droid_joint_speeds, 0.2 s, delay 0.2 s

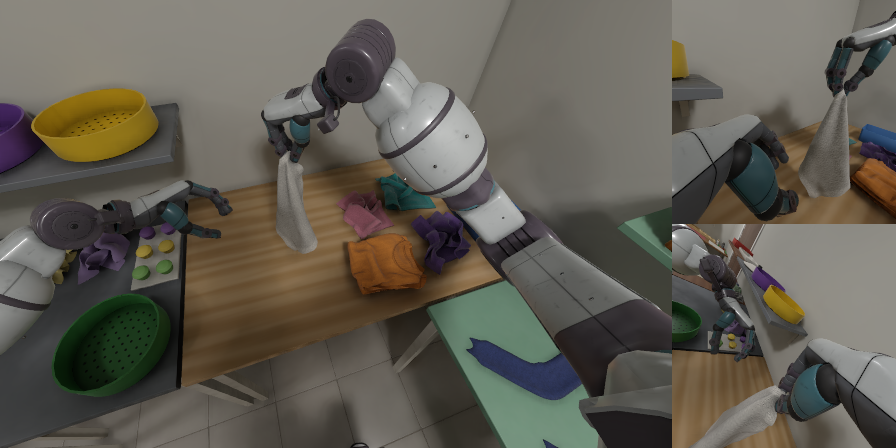R joints 65 25 -38 118 54 -86 2, 643 30 346, 18 7 -98, 52 84 16, 0, tips 22 50 154, 30 68 156, 6 62 155. L joints 24 61 -16 119 83 -42 22, 586 222 212, -3 -65 -76, -96 24 -16, 46, tips 22 -25 153, 30 -91 154, 6 -91 154. Torso joints 526. Base. Head -7 51. Camera 156 -9 695, 62 -8 -78, -12 -99 0

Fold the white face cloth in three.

[0.08, 0.00, -0.07, -0.06, 0.11, 0.00, -0.32, 1.00, 0.000, 0.000, 0.000, 0.000, 0.000, 0.000, 0.000, 0.000, 0.000, 0.00, 0.00, 0.00, 0.00, 0.00, 0.00, 0.00, 0.62, 0.000, 0.000, 0.000, 0.000, 0.000, 0.000, 0.000, 0.000, 0.000, 0.000, 0.000, 0.000, 0.00, 0.00, 0.00]
